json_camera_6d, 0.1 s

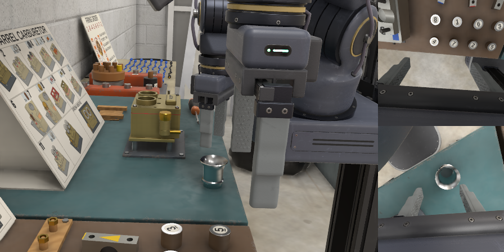R 46 17 802, -5 95 30, -38 26 -89, 66. L 56 32 377, -4 95 30, -3 -30 95, 110. Base. Camera 1128, 5 -95 -30
{"right": {"position": [0.046, 0.017, 0.802], "rotation": [0.924, 0.153, -0.350, -0.380, 0.258, -0.888], "gripper": 0.066}, "left": {"position": [0.056, 0.032, 0.377], "rotation": [-0.999, -0.035, -0.037, -0.025, -0.297, 0.954], "gripper": 0.110}, "base": [0.000, 0.000, 0.000]}

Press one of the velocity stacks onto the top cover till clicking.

{"right": {"position": [0.049, 0.030, 0.790], "rotation": [0.962, 0.121, -0.245, -0.270, 0.275, -0.923], "gripper": 0.066}, "left": {"position": [0.056, 0.032, 0.377], "rotation": [-0.999, -0.035, -0.037, -0.025, -0.297, 0.955], "gripper": 0.110}, "base": [0.000, 0.000, 0.000]}
